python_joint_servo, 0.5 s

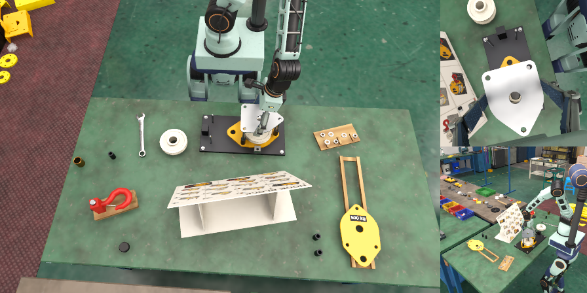R joints -82 28 -55 130 18 41 105, 328 145 139, 0 -21 -98, -100 0 0, 123. Torso joints 433. Base. Camera 918 64 1096, -44 -5 -90, -6 100 -2
arm.servo_j([-1.429, 0.488, -0.952, 2.263, 0.321, 0.712, 1.828])
arm.gripper.move(0.123)
torso.move(0.433)
base.move(0.000, 0.000, 0.000)

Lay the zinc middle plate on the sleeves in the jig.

arm.servo_j([-1.366, 0.531, -0.889, 2.269, 0.380, 0.665, 1.789])
arm.gripper.move(0.114)
